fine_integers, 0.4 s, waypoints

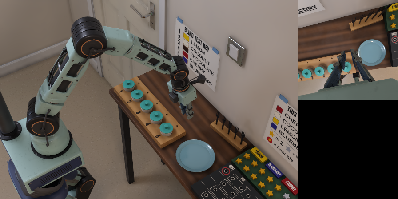R 539 -143 955, 22 1 -98, 4 -100 -1, 21. Base. Camera -136 -929 2164, 36 57 -74, 83 -56 -2
53898,-14324,95467,-31122,-543,-3448,2146,0,0,0

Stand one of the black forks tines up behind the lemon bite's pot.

65787,-19357,94642,-30721,-1691,-5545,2146,1,1,0
